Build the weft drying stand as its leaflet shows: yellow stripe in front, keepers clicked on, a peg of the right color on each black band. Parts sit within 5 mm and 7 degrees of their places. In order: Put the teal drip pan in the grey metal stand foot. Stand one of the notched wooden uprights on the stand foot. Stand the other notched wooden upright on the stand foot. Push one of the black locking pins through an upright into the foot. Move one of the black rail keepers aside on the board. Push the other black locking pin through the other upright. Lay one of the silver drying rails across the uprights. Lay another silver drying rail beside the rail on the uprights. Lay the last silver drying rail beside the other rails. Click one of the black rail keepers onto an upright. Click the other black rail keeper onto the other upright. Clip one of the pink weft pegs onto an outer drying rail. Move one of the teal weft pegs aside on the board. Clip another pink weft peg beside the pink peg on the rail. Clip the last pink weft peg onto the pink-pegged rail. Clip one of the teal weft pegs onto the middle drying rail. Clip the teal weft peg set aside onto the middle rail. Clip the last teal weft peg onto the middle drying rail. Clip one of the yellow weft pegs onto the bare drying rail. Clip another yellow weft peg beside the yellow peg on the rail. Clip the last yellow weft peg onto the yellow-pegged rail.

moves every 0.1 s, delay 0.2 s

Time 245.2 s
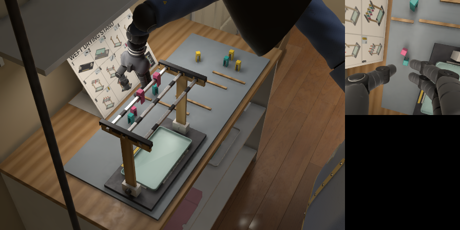C546 R462791561487599504591513460026t500475677i515524678m485524678e576674580

R499529505499496494500e477522491
R500513500500498496500
R501504499
hold
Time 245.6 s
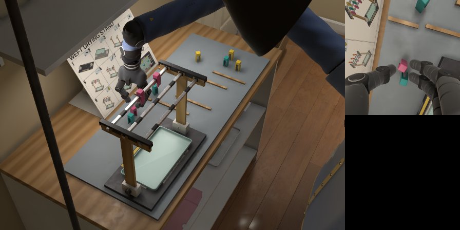C546 R461810567497600503595503468026t500475677i515524678m485524678e566687580

hold
hold
R500498498
hold
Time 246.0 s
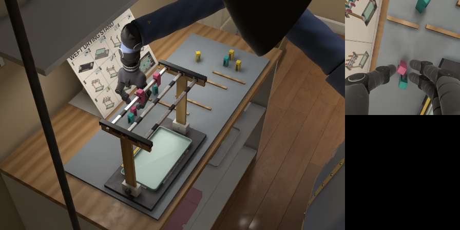C546 R461811567499600503595502468026t500475677i515524678m485524678e565688579

hold
R500506499e497516505
R500514499500499501500e496525509
R500517500e496523507
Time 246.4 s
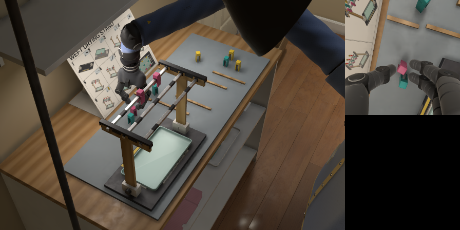C546 R461811567499600503595502468026t500475677i515524678m485524678e565687579

R500512499
R501505498
hold
hold
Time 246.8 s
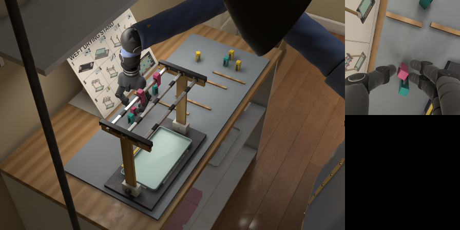C546 R460817567498600503595503469026t500475677i515524678m485524678e564694582

hold
Rt500504500i500496500m500497500
Rt500505500i500495500m500496500
Rt500505500i500495500m500496500
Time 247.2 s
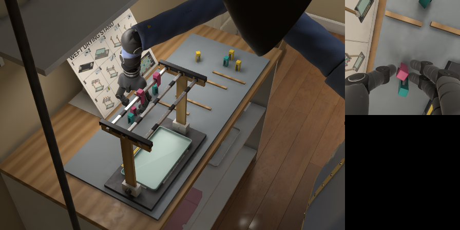C546 R461818567498600503595503469026t500476677i515523678m485524678e565695582

Rt500505500i500495500m500496500
Rt500505500i500495500m500496500
Rt500505500i500495500m500496500
Rt500499500i500495500m500501500
